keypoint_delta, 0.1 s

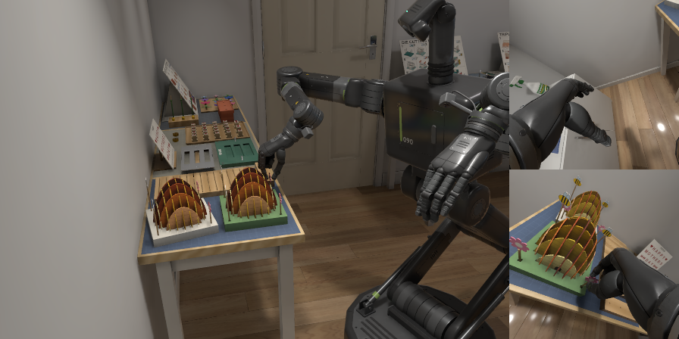R 19 546 1196, -11 99 -2, -99 -11 -7, 1, tips 15 35 124, 16 58 126, 7 44 72, -10 40 64, -21 39 58. L 341 399 710, 0 100 0, 87 0 49, 96, tips 15 12 123, 21 -106 124, 4 -106 125, -13 -107 122, -28 -104 102. Base. Camera 629, -2 40 92, 100 5 0

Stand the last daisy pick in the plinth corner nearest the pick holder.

R500500500504500500496499500t500498500i500502500m500500501r500500502l500500501 L500500500 B500500500
